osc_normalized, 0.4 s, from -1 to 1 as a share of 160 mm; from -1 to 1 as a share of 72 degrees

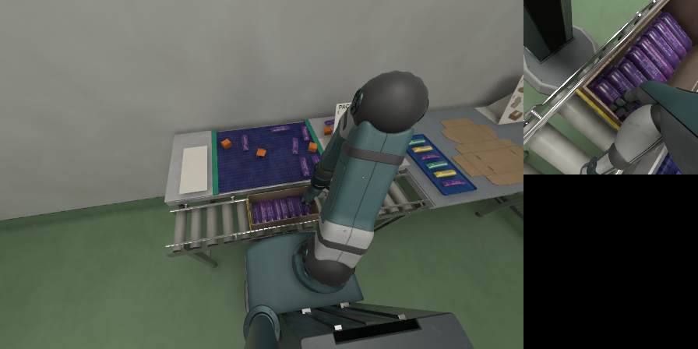R 333 -142 869, 4 -60 -80, -5 80 -60, 88, tips 15 -5 124, 21 98 126, 4 97 125. Base. Head -7 56. Camera 11 164 1610, 56 -7 -83, -12 -99 0

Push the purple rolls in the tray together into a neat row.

[0.002, -0.014, 0.084, 0.000, 0.000, 0.000, -0.85, 0.000, 0.000, 0.000, 0.000, 0.000, 0.000, 0.002, 0.006, 0.001, 0.000, 0.000, 0.000, 0.000, 0.000]
